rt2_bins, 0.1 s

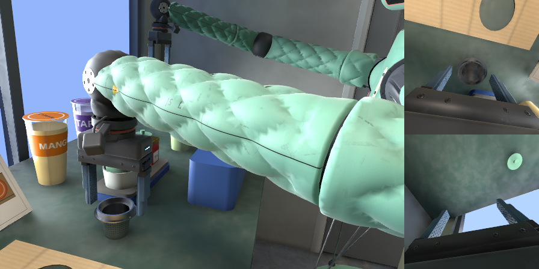R 939 -61 254, 0 0 -100, 0 100 0, 110. L 582 659 63, 0 1 -100, 99 13 0, 87. Camera 285 1015 327, 36 -89 -29, -92 -40 6

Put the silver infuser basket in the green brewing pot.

0 128 128 128 128 128 128 0 128 128 128 128 128 128 54
